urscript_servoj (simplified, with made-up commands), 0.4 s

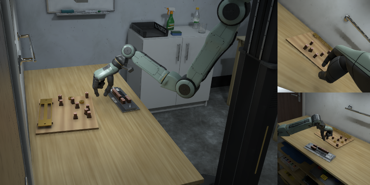R joints 42 16 99 27 -81 -42, 578 -306 75, 11 -6 -99, 99 5 10, 9, tips 19 36 149, 21 77 150, 8 52 89, -13 49 79. Torso joints 623. Base. Camera 795 1110 774, -26 -86 -43, -96 26 4
servoj([0.7353, 0.2868, 1.7309, 0.4695, -1.4201, -0.7289])
rq_move(234)
set_thumb([0.019, 0.036, 0.149])
set_index([0.021, 0.077, 0.150])
set_middle([0.008, 0.052, 0.089])
set_ring([-0.013, 0.049, 0.079])
set_torso([0.623])
set_base([0.000, 0.000, 0.0000])

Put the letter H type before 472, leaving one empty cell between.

servoj([0.6041, 0.4492, 1.4558, 0.4243, -1.2448, -0.6143])
rq_move(233)
set_thumb([0.019, 0.036, 0.148])
set_index([0.020, 0.076, 0.150])
set_middle([0.008, 0.053, 0.089])
